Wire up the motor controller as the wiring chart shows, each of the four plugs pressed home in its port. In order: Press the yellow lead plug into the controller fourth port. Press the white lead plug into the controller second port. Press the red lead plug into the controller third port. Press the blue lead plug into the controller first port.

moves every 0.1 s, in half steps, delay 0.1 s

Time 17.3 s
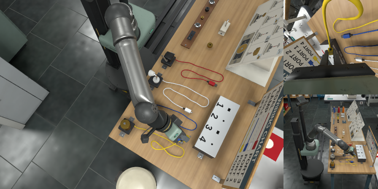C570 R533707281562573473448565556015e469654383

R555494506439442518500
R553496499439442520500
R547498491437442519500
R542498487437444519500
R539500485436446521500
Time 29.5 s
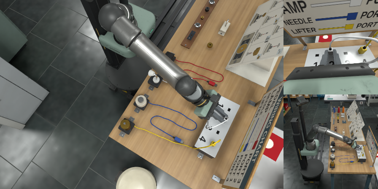C570 R570713300571555456448499415015e464654382

R502520501
R502524501502500501500
R502526501
R502526501
hold
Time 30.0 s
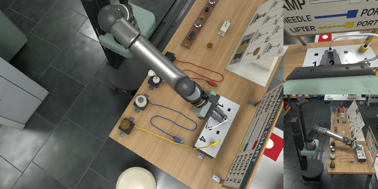C570 R570715300572554456448499415015e463655381

hold
R502508501
R502500501
R502498501
hold
R501496503
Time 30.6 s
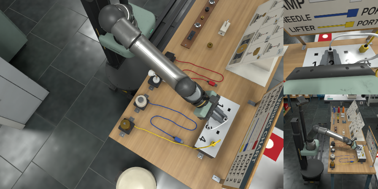C570 R570715300571555457448500415015e464655382

hold
R501496503500500500515
hold
hold
hold
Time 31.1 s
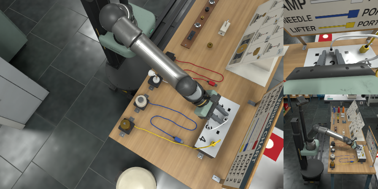C570 R571715300571555456448500415030e464654382

R498500499
R487492506
R473480518
R458466532
R452458543503500499500
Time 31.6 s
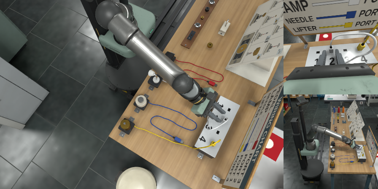C570 R565710304571555456448500415030e459650387

R453456554510506495500
R463460561522514491500
R480468573541528484500
R495478578558542477500
R514488578568552474500
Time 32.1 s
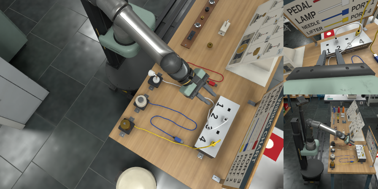C570 R557701322569559458433531432030e455639407

R527498572572558473500
R534508568572560473500
R530518561570560475500
R525530551569562477500
R521536543567566476500
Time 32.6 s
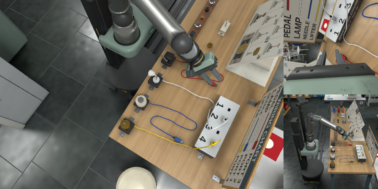C570 R565704340563569464430570511030e468634421

R516540533566568478500
R511544525565568477500
R506544515564570479500
R503538509561572480500
R502534507559574482500
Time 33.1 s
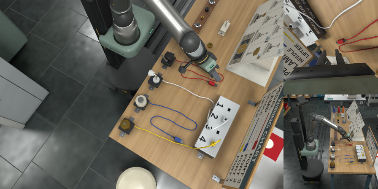C570 R568716346556577469478550584030e475635421

R500530506559574482500e518506489
R499524504556572483500e516506491
R497518501549568487500e516506495
R499512502535552491500e513504498
R498508499523532495500
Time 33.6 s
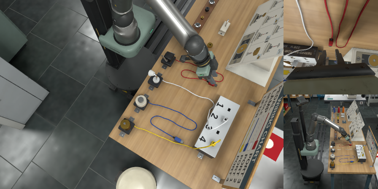C570 R568722347549583474541505591030e479636420

R500504500511514497500
R500500500503504499500
hold
hold
R500516500500504500500
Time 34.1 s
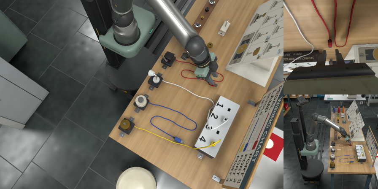C570 R567722347548584475547500588030e480636419

R500530500500510500500
R500536500499510502500
R500532500500506500500
R500524500
R498514499
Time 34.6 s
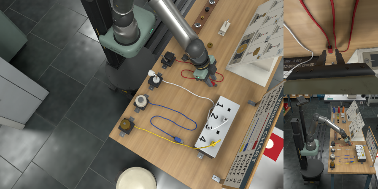C570 R567730347547584472552499585030e482637418

R500506500
hold
hold
R500500500499500502470
hold
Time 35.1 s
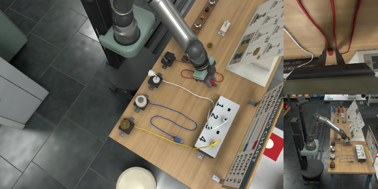C570 R567731347546584472552500585030e483637418

hold
hold
hold
hold
hold
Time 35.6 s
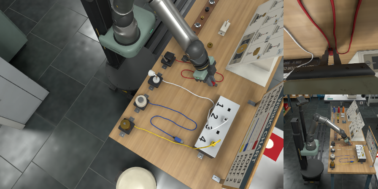C570 R567731347546584472552500585015e483637418

hold
R498476499
R494448494498498499500
R480426478494492500500
R465418459488480504500
R448428441476462509500
